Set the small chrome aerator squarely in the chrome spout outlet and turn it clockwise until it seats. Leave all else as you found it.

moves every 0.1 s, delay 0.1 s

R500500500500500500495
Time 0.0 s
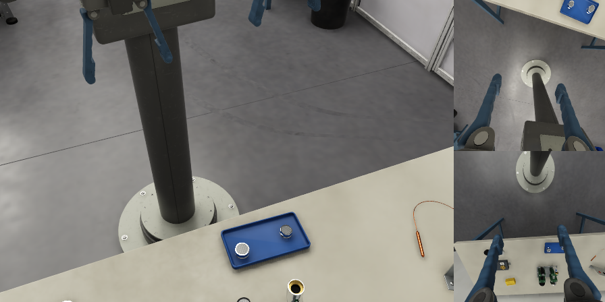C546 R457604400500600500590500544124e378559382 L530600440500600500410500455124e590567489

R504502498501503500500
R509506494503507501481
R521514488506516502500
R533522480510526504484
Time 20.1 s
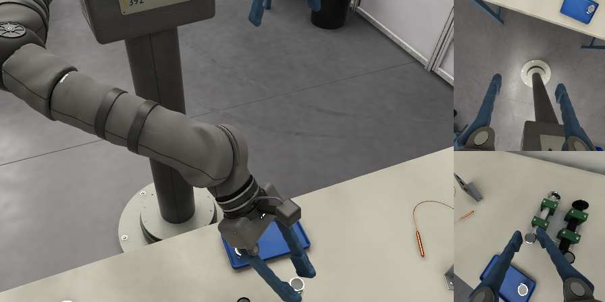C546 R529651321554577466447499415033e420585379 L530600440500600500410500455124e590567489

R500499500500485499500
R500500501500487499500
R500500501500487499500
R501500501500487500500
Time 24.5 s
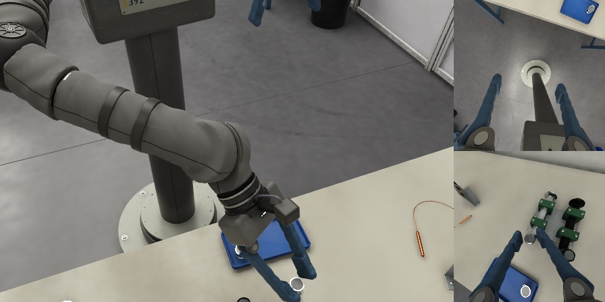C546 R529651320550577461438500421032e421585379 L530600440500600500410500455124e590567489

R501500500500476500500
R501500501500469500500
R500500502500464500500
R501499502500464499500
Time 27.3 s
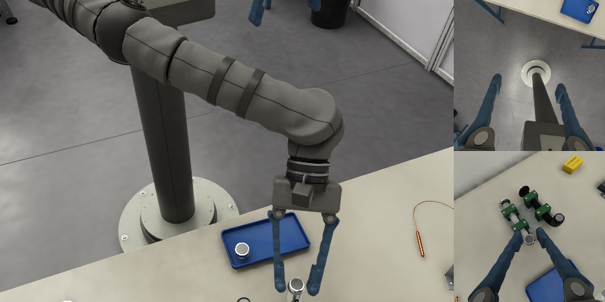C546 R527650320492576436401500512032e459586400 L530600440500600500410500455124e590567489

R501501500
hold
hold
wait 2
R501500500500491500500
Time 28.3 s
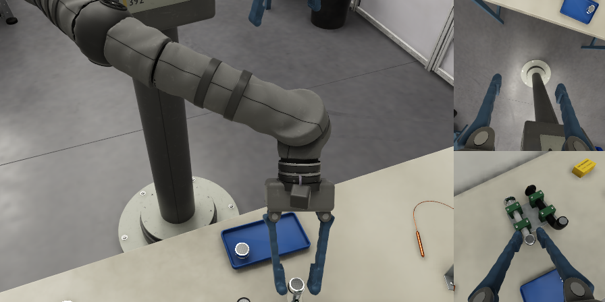C546 R528651319500576435400500500033e450582393 L530600440500600500411500455124e590567489

R504498503501443499500
R503498503501454499500
R502498502500467498500
R502498501500478499500
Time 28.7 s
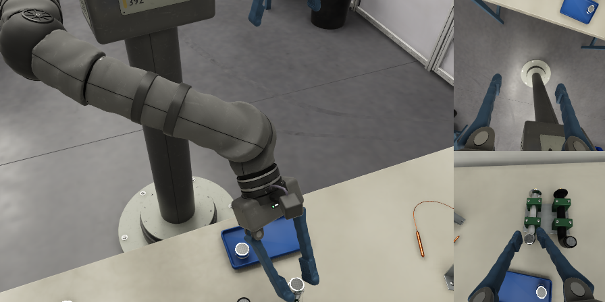C546 R529651320534577446416499445033e428581381 L530600440500600500410500455124e590567489

R500500501500483499500
R500500500501485499500e490502497
R500500500501486499500
R501499500500486500500
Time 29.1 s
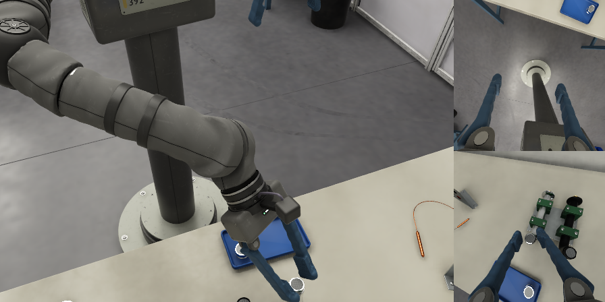C546 R529651321549577458436500424033e422583379 L530600440500600500411500455124e590567489

R501499501500486500500
R500500501500481500500
R500500501500474500500
R500501501500467500500
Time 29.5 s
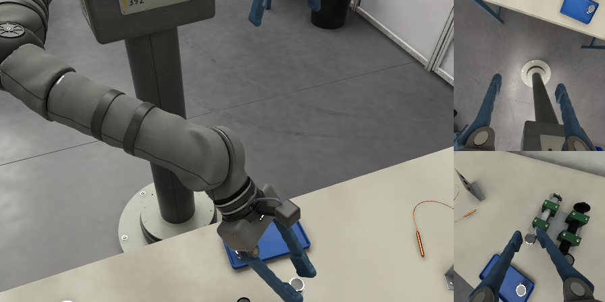C546 R529650321554577466447500415033e420585379 L530600440500600500410500455124e590567489

R501500502500464499500
R501500503500465499500
R501500503500472499481
R501499503500482499500
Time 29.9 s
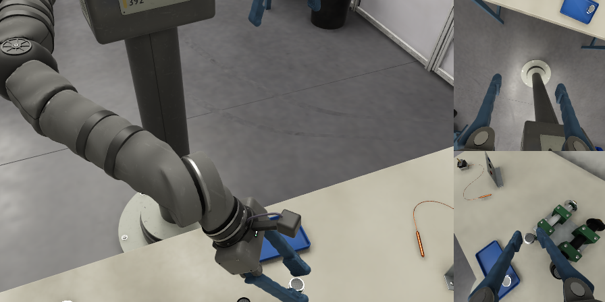C546 R529651321562577486478500402033e424591380 L530600440500600500410500455124e590567489

hold
hold
R500500500499505500500
R500500499499514500500
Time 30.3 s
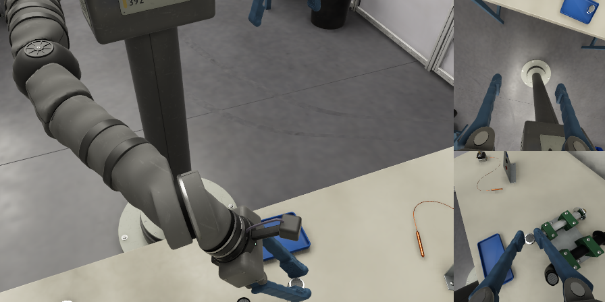C546 R529651322564577499499500400021e430593382 L530600440500600500410500455124e590567489

R500500498500524500500
R500500498500532500490
R499501498500536500500
R499501498500539500500e493480498
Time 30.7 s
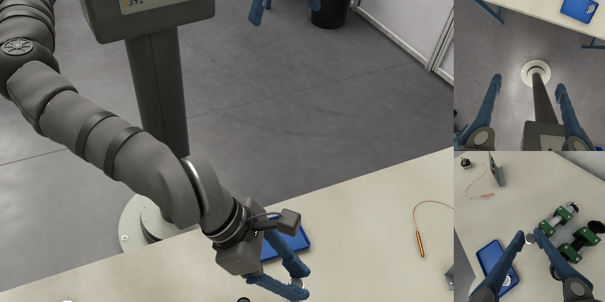C546 R529651321562577485477500403020e422590379 L530600440500600500410500455124e590567489

R499501498500540500500e504488501
R499501498501542499500e516492505
R498501498500547499500e533487510
R498501498500553499500e550484518
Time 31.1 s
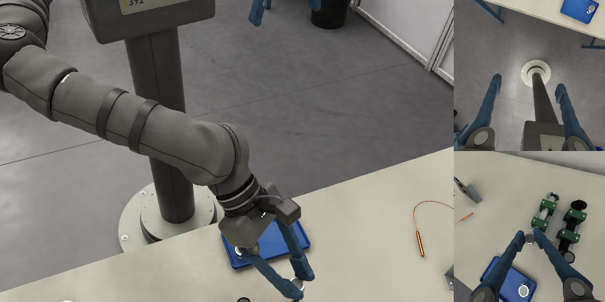C546 R529651321551577462442499419020e422585379 L530600440500600500411500455124e590567489

R497501497500557499500
R496501498500558499500
R497501498500552499500
R497501499499543499512
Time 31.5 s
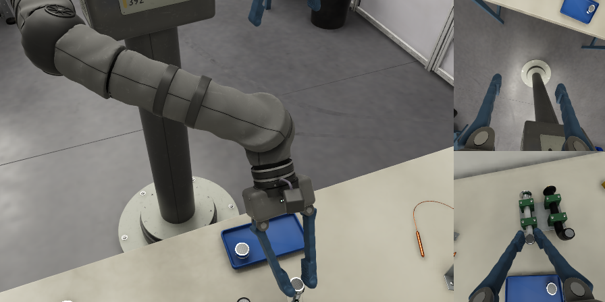C546 R528650320518577439404499471020e440581386 L530600440500600500410500455124e590567489

R498501499499529499500
hold
hold
hold
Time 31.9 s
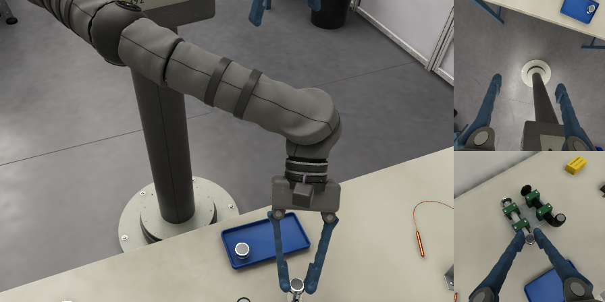C546 R528650320493577436400499510020e459586399 L530600440500600500410500455124e590567489

R501501501500493500500
R502500501500483500500
R501500499500468500500
R502500500501455500500
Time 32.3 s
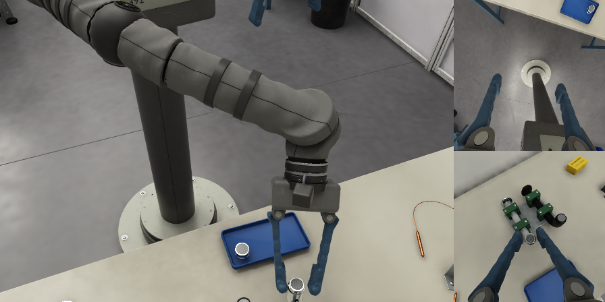C546 R528651320497576435400499505032e456585397 L530600440500600500411500455124e590567489

R503499502501446499500
R503499504502443499500
R503498504501452499500
R502498502500465499500
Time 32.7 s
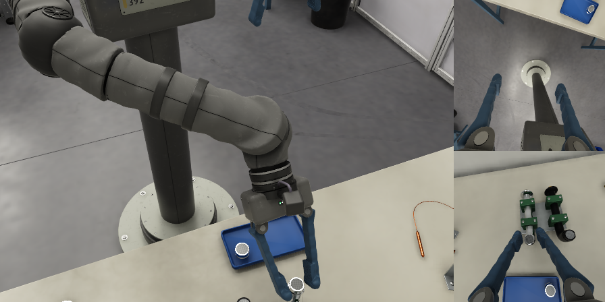C546 R528651320529577443411499454032e433581383 L530600440500600500410500455124e590567489

R502498501500476499500
R501499500500482499500
R500499500501485499500e489503497
R500500500501485499500e491502497
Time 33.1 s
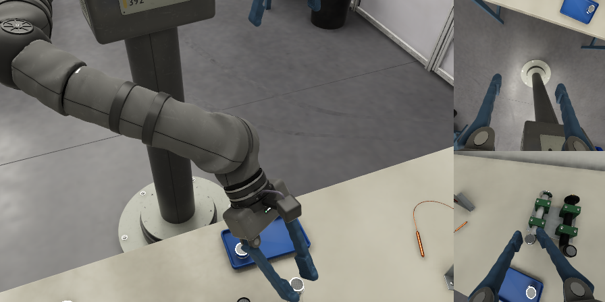C546 R529651320546577456432499427032e423584380 L530600440500600500411500455124e590567489

R501500501500486499500
R501500501500486500500
R500500501500482500500
R500501501500474500500
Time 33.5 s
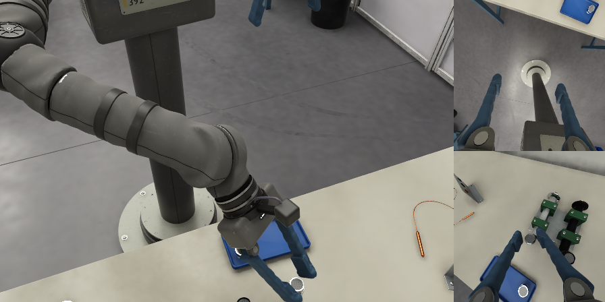C546 R529651321553577464445500417032e420585379 L530600440500600500410500455124e590567489

R500501501500467500500
R501500502500464499500
R501499503500465499500
R501499503500471499481
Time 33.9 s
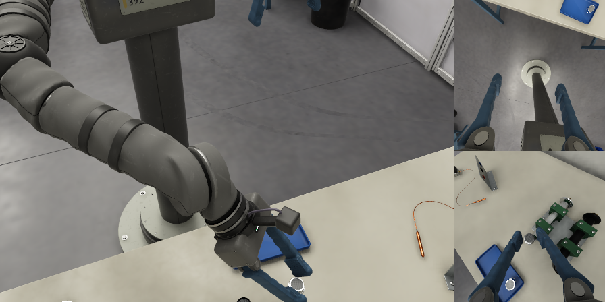C546 R529651321561577483473500404032e421590379 L530600440500600500410500455124e590567489

hold
hold
hold
R500500499500504500500
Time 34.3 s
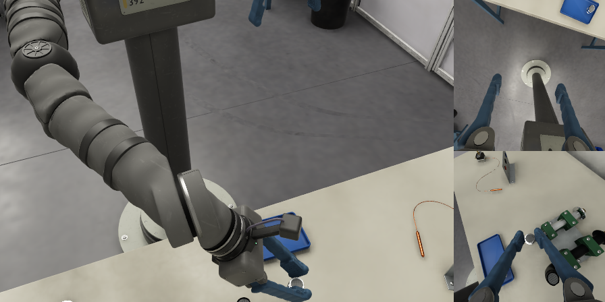C546 R530651322564577499498500400022e430593382 L530600440500600500411500455124e590567489

R500500499500514500500
R499500498500524500500
R499500498499532500500
R499501498500536500500
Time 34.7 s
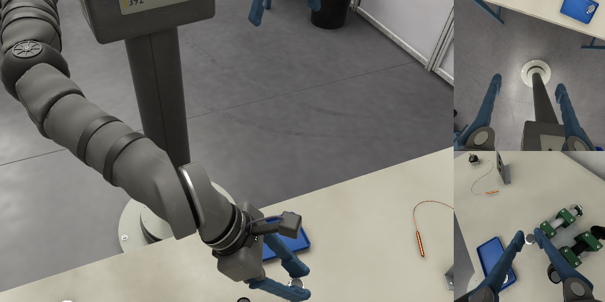C546 R530651321563577491486500401022e424592380 L530600440500600500410500455124e590567489

R498501498500539500500e492482497
R498501498500541500500e504490501
R498501498500544500500
R498501498500549499500
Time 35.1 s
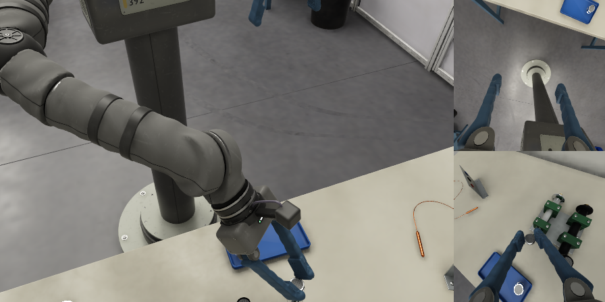C546 R529651321554577466446500416022e420586379 L530600440500600500411500455124e590567489

R497501498500554499500
R497501498500557499500
R496501498500558499500
R496501499500551499500
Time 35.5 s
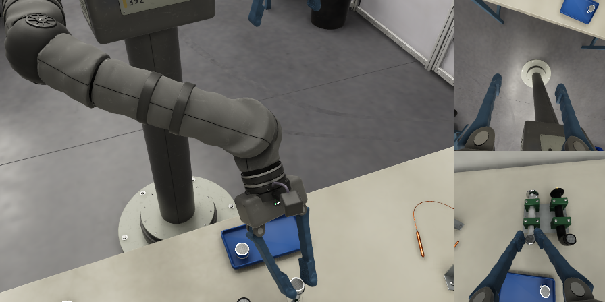C546 R529651320526577442409499458022e434582383 L530600440500600500410500455124e590567489

R497501499499541499511
R498501500499527499500
hold
hold
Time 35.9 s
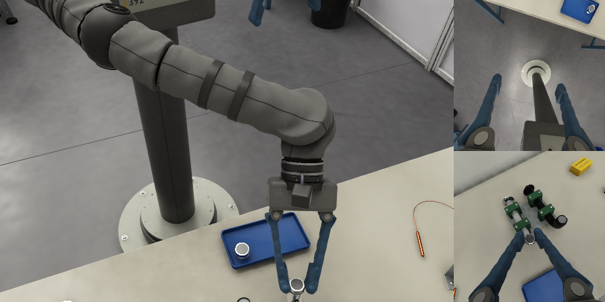C546 R528651320496577436400499506022e456586397 L530600440500600500410500455124e590567489

hold
hold
hold
R500500500
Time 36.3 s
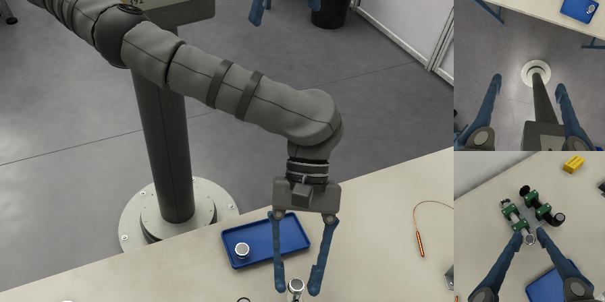C546 R527651320493576436401500511033e459587399 L530600440500600500410500455124e590567489

hold
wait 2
R500500500500491500500
R501500500500481500500
R501500499501465500500
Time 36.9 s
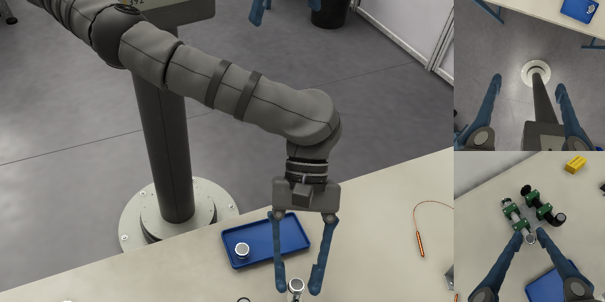C546 R528651320496576435400500507033e458587398 L530600440500600500411500455124e590567489

R503500501501453500500
R503500502501445500500e422493459
R503499504501443499500
R503499503501454499500
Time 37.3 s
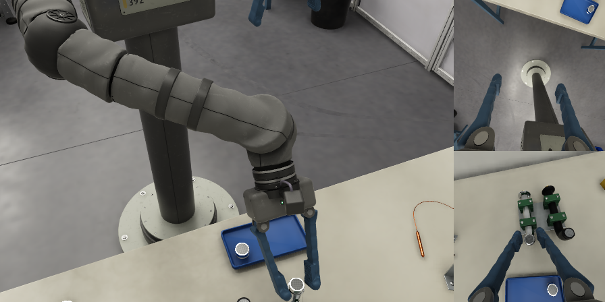C546 R528651319521577440406499466033e437582385 L530600440500600500410500455124e590567489

R502498502500467499500
R502498501500478499500
R501499501500483499500
R501500501501485499500e489503497
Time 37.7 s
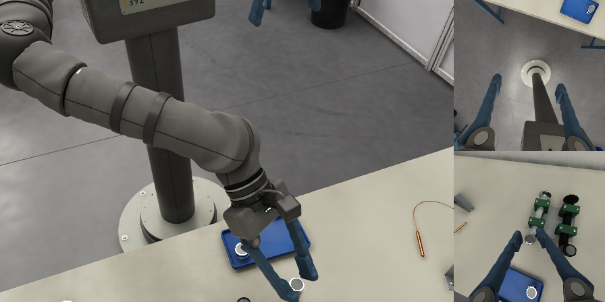C546 R529651320546577455431499428033e423584380 L530600440500600500411500455124e590567489

R500501501501485499500
R501500501500485499500
R500500500500485500500
R500500500500479500500
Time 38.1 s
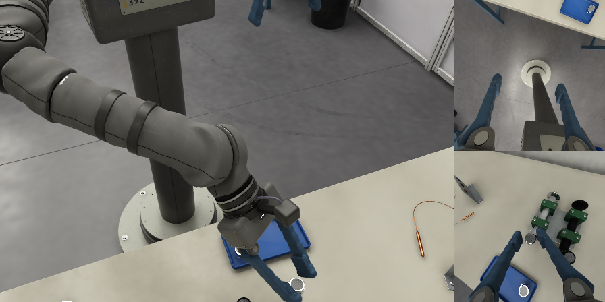C546 R529651321553577464444500417033e420585379 L530600440500600500410500455124e590567489

R501500501500472500500
R501501502500466500500
R501500502500464499500
R501500503500466499481
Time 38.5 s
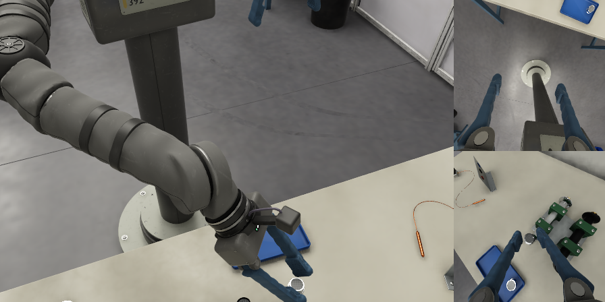C546 R529651321560577479466500406033e420590379 L530600440500600500410500455124e590567489

R501499503500475499500
R501499502500485499500
hold
hold
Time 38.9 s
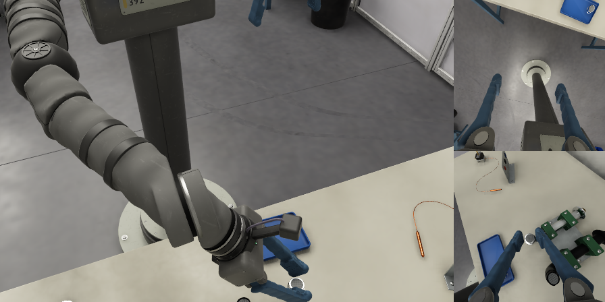C546 R530651322564577499497501400021e429594382 L530600440500600500411500455124e590567489

R500501499499507500500
R500501498499517500500
R499501498499527500500
R499501498500533500490
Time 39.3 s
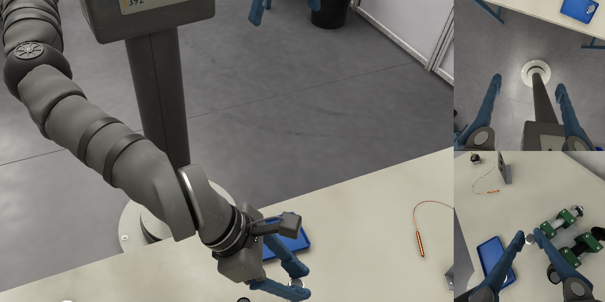C546 R530651321564577492488500401020e427593381 L530600440500600500410500455124e590567489

R499501498500536500500
R499501498500539500500e497478499
R498501498500541500500
R498501498500543500500
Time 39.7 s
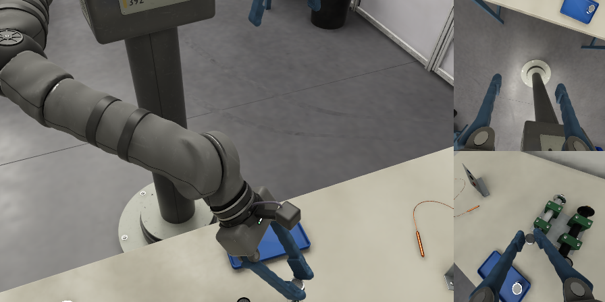C546 R529651321555577467449499414020e420587379 L530600440500600500411500455124e590567489

R498501498500548499500
R497501498500553499500
R496501498500557499500
R496501498500556499500
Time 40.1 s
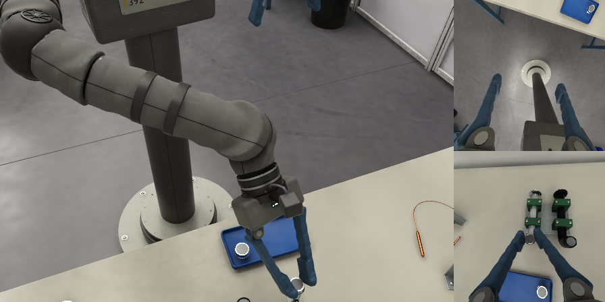C546 R529651320530577444412499452020e430581382 L530600440500600500410500455124e590567489

R497501499500549499500
R497501500499538499512
R498501500499524499500
hold
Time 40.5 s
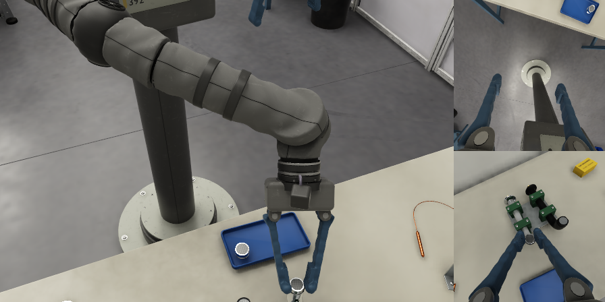C546 R528651320501577436400500499020e453583394 L530600440500600500410500455124e590567489

hold
R500501500500499500500
R501500500500490500500
R502500500500479500500
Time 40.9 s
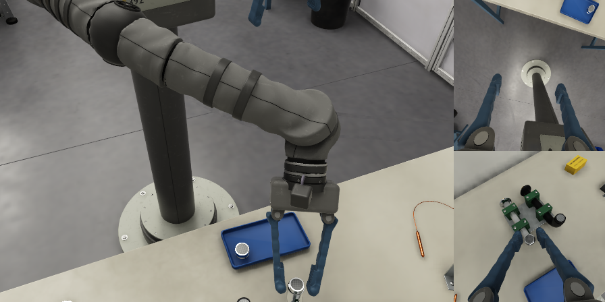C546 R527651320495576436400500508032e458585398 L530600440500600500410500455124e590567489

R502500500501465500500
R503500501501453500500
R503499503501445500500
R503499503501443499500
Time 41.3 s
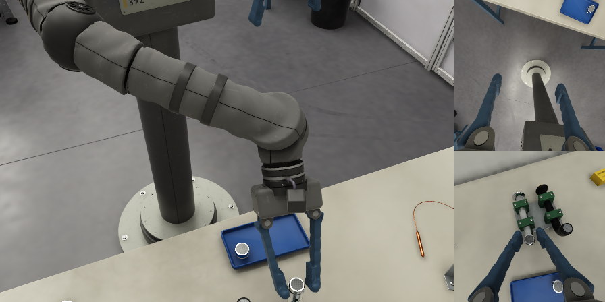C546 R528651320518577439405499470032e443581388 L530600440500600500410500455124e590567489

R503498503501446499500
R503498503501451498500e458513486
R503498502500455498500
R502498501500458498500
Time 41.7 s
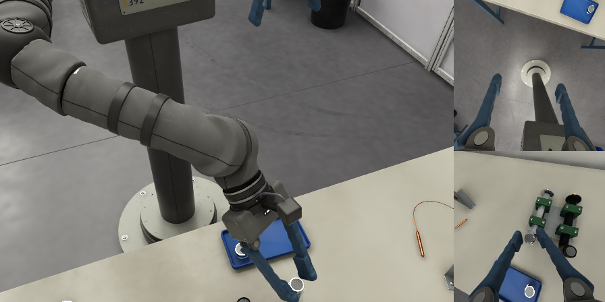C546 R529651321548578460437499422032e423583380 L530600440500600500410500455124e590567489

R501499501500459499500
R501499501500461499500
R501499502500464498500
R501499503500470498482
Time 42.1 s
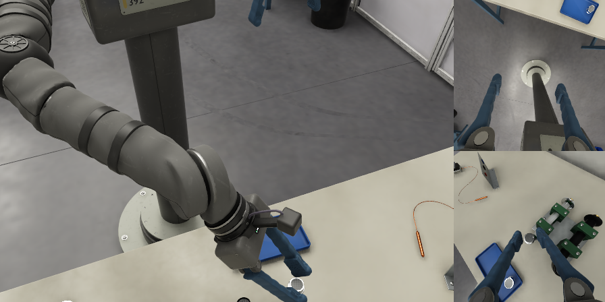C546 R529651321561578485477500403032e421590379 L530600440500600500410500455124e590567489

R501500503500480498500
R501500502
hold
R500500499500503501500
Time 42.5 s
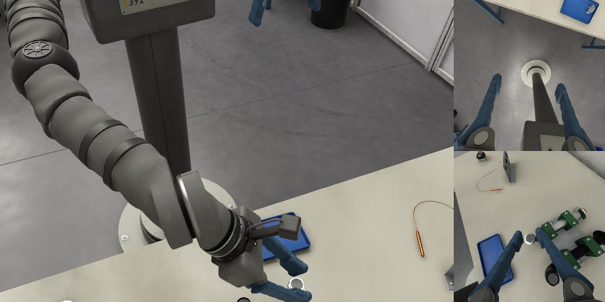C546 R529651322565576499498500400023e429593382 L530600440500600500410500455124e590567489

R500500499500512501500
R500500498499522501500
R499500498499530500500
R499500498499535500490
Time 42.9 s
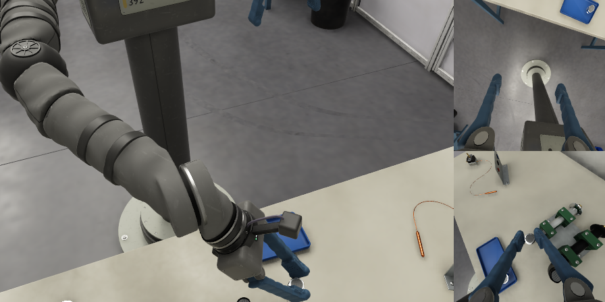C546 R529651321563577490483500401022e425592381 L530600440500600500410500455124e590567489

R499501498500538499500e489480496
R499501498500540499500e501487500
R499501498500543499500e513492503
R498501498500547499500e529488509
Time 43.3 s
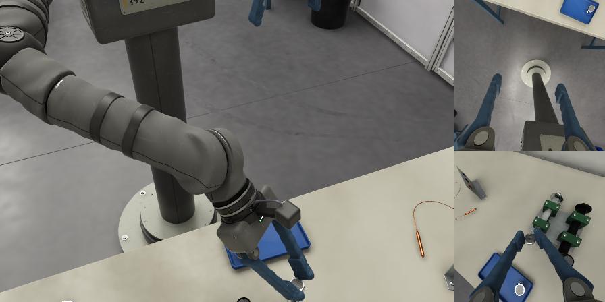C546 R529651321555577467449499414022e420586379 L530600440500600500411500455124e590567489

R498500498500552499500e547485516
R497501498500556499500e563487525
R496501498500558500500
R496500498500552499500
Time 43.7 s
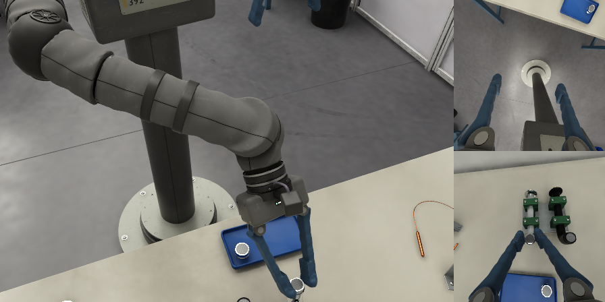C546 R528651320525577441408500461022e432581383 L530600440500600500410500455124e590567489

R497500499499543500511
R498500500499529499500
R498500500499517499500
R499500500
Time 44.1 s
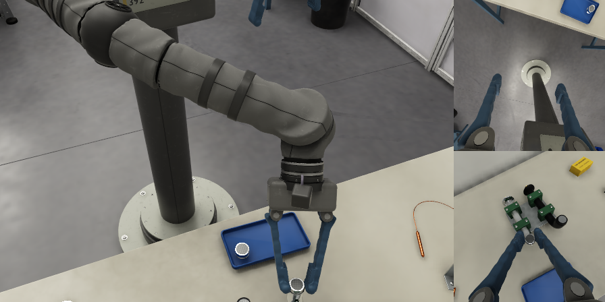C546 R528651320496577436400500505022e455584396 L530600440500600500411500455124e590567489

hold
hold
hold
hold
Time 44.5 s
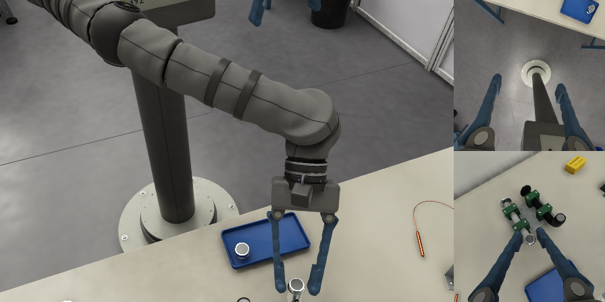C546 R527651320494576436400500509033e458585398 L530600440500600500410500455124e590567489

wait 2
R500500499501491500500
R501501499501480501500
R502500499500466500500
R503500501500454500500
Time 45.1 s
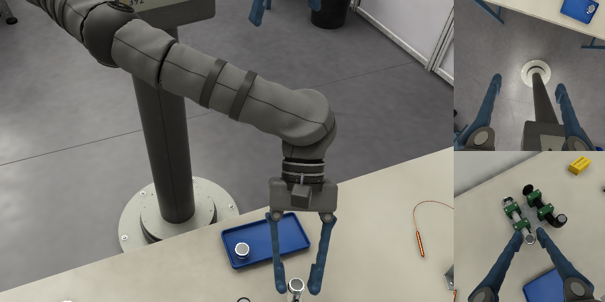C546 R528651320499577436400500501033e454584395 L530600440500600500411500455124e590567489

R503499502501446499500
R503499503501445499500
R502498503501455499500
R500500499499514500500
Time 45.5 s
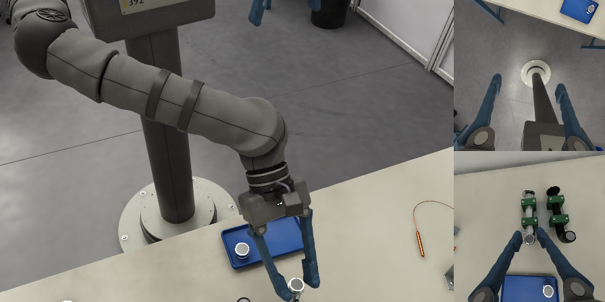C546 R528651320531577444413499450033e432582382 L530600440500600500410500455124e590567489

hold
hold
hold
hold
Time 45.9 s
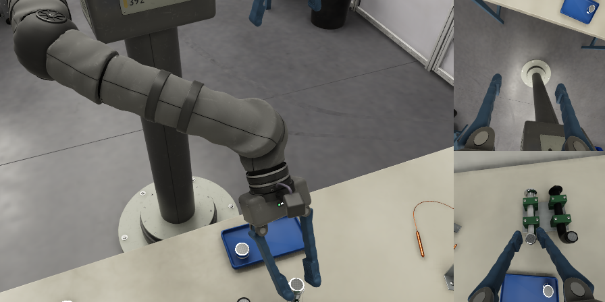C546 R529652320526577442409499458033e435582384 L530600440500600500411500455124e590567489

R501500501500490500505
R502500502501477499500
R500500501501464499500
R500500502501456499500e457509485
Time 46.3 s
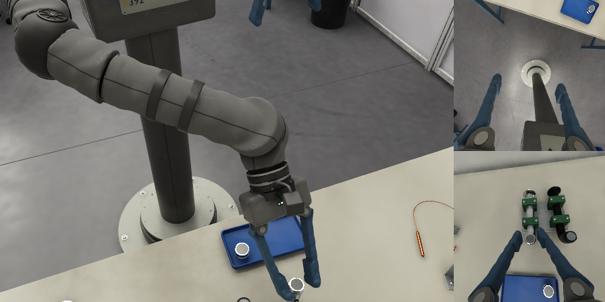C546 R529651320529577443412499453033e433582383 L530600440500600500411500455124e590567489

R501498502500454499500
R501497502500455499500
R501497501499458499500
R500498501500460499500
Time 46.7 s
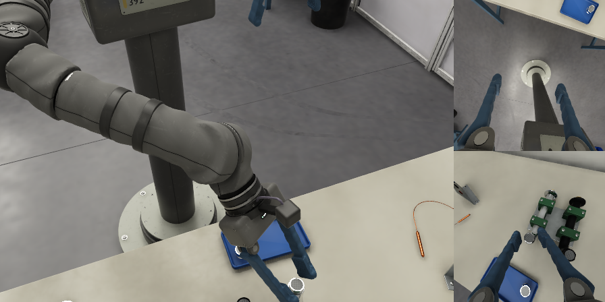C546 R529651321552578464443499418038e421585379 L530600440500600500410500455124e590567489

R500498501500462498500
R500499502500466498476
R501499502500476498500
hold
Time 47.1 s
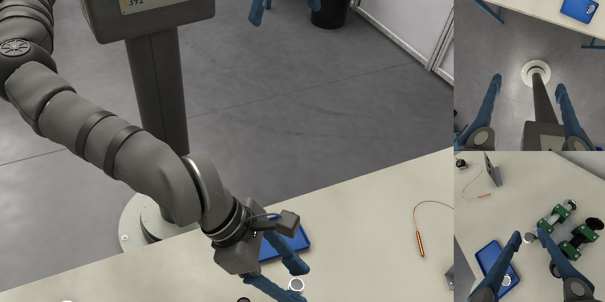C546 R529651321562577489482500402038e423592380 L530600440500600500410500455124e590567489

hold
R500500500499503500500
R500500498499512500500
R499500497499522501500
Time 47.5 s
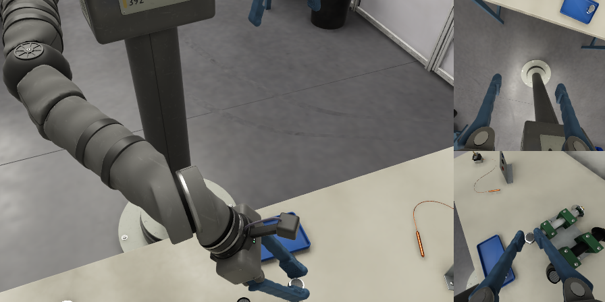C546 R529651322564577496493500400020e426593381 L530600440500600500410500455124e590567489

R499500496499530501500
R499500496500535500500
R498500496500539499490e495478498
R498501496499541499500
